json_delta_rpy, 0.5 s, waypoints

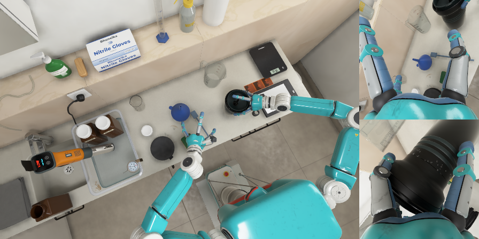R 579 -124 153, 48 71 -51, -83 56 0, 116, tips 0 -65 125, 88 0 115, 0 64 125, -87 0 116. L 525 142 273, 69 -49 -53, -59 -81 0, 126, tips 0 73 123, 96 0 109, 0 -73 123, -96 0 108. Camera 403 285 1150, 21 -9 -97, -40 -92 0

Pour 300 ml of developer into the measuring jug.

{"right": {"position": {"x": 45.3, "y": -70.5, "z": 46.4}, "rotation": {"roll": 0.3, "pitch": -0.4, "yaw": -13.1}, "grip": 0.80, "thumb": {"thumb_x": 0.0, "thumb_y": 35.4, "thumb_z": 1.0}, "index": {"index_x": -6.6, "index_y": 0.0, "index_z": 4.4}, "middle": {"middle_x": 0.0, "middle_y": -54.0, "middle_z": -4.0}, "ring": {"ring_x": 2.4, "ring_y": 0.0, "ring_z": 1.3}}, "left": {"position": {"x": -1.6, "y": -0.3, "z": 1.2}, "rotation": {"roll": -0.2, "pitch": -0.1, "yaw": 0.0}, "thumb": {"thumb_x": 0.0, "thumb_y": 0.6, "thumb_z": -0.3}, "index": {"index_x": -0.1, "index_y": 0.0, "index_z": 0.1}, "middle": {"middle_x": 0.0, "middle_y": -0.8, "middle_z": 0.8}, "ring": {"ring_x": -0.1, "ring_y": 0.0, "ring_z": -0.1}}}
